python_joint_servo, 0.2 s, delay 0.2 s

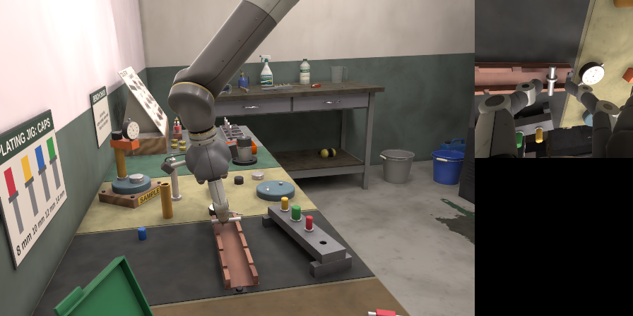R joints 8 69 -9 69 -20 58 61, 669 -201 61, -16 -17 -97, 10 -98 16, 36, tips 0 -31 176, 30 125 157, 0 29 178, -30 125 157. Torso joints 950. Camera 687 592 425, -7 -95 -30, -100 9 -4
arm.servo_j([0.136, 1.197, -0.161, 1.205, -0.342, 1.013, 1.056])
arm.gripper.move(0.036)
arm.move_thumb(0.000, -0.031, 0.176)
arm.move_index(0.030, 0.125, 0.157)
arm.move_middle(0.000, 0.029, 0.178)
arm.move_ring(-0.030, 0.125, 0.157)
torso.move(0.950)

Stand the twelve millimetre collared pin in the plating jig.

arm.servo_j([0.137, 1.235, -0.161, 1.184, -0.332, 0.991, 1.068])
arm.gripper.move(0.027)
arm.move_thumb(0.000, -0.026, 0.176)
arm.move_middle(0.000, 0.024, 0.178)
